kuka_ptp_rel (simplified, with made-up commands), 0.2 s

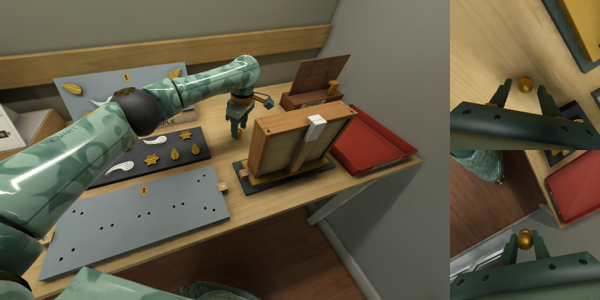R joints 148 72 -110 90 164 -148 -24, 456 -471 286, -1 0 -100, 97 24 -1, 29. L joints 94 6 -80 52 113 -111 -30, 637 63 41, 0 0 -100, -93 36 0, 54. Torso joints 221. Base. Head 13 50. Camera 194 17 450, 63 14 -76, 22 -98 0

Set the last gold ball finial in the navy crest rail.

R: PTP_REL {A1 0.04, A2 0.01, A3 -0.02, A4 0.04, A5 0.03, A6 -0.02, A7 0.05}
R: GRIP(0.0)
L: PTP_REL {A1 -1.34, A2 -0.23, A3 -0.09, A4 -0.56, A5 -1.73, A6 1.60, A7 -1.11}
